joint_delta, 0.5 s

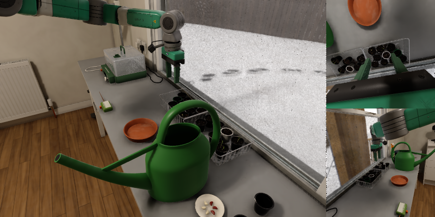R joints -35 75 92 90 -76 -88 -55, 528 -93 1015, 0 0 -100, 0 100 0, 57. Torso joints 440. Camera 142 -794 1375, 36 76 -54, 89 -45 -3

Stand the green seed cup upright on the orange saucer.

R512449534305527595660500
